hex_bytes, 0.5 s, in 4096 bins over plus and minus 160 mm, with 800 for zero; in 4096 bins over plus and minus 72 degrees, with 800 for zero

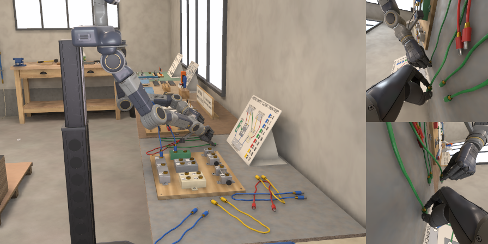R 155 655 2099, 69 71 15, -14 -8 99, 1, tips 13 34 124, 16 57 126, 7 44 72, -10 40 64, -21 39 57. L 108 611 2227, 70 71 7, -18 8 98, 2, tips 13 -34 124, 16 -58 126, 7 -45 63, -10 -43 56, -22 -42 51. Base. Camera 1524, 0 25 97, 100 1 0

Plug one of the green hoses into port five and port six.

4888CC71D800800800FFF7DA71C8927C58D78A17FB8027BD8027FE7C280480B7CF41F91989D800800800FFF800800800800800800800800800800800800800800800800800800
